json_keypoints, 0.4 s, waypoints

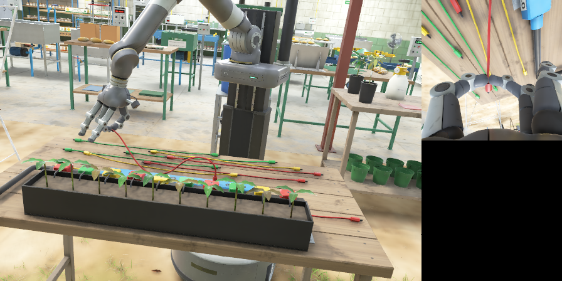R 635 -285 125, 6 -18 -98, 99 -14 9, 0, tips 0 -20 158, 30 106 172, 0 4 160, -30 94 177. Base. Camera 1640 534 572, -87 -36 -34, -41 91 9
{"arm": {"points": [626.8, -263.3, 242.8, 624.7, -284.1, 124.2, 644.4, -286.9, 126.0], "thumb": [0.0, -19.5, 157.9], "index": [30.3, 105.6, 171.9], "middle": [0.0, 3.7, 160.4], "ring": [-30.3, 94.0, 176.5]}, "base": [0.0, 0.0, 0.000]}

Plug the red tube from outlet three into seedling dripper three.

{"arm": {"points": [634.4, -220.5, 280.1, 629.4, -227.5, 160.0, 647.9, -236.2, 161.5], "thumb": [0.0, -9.5, 152.9], "index": [30.3, 107.7, 170.0], "middle": [0.0, -10.2, 151.5], "ring": [-30.3, 94.3, 176.7]}, "base": [-0.2, 0.0, 0.000]}
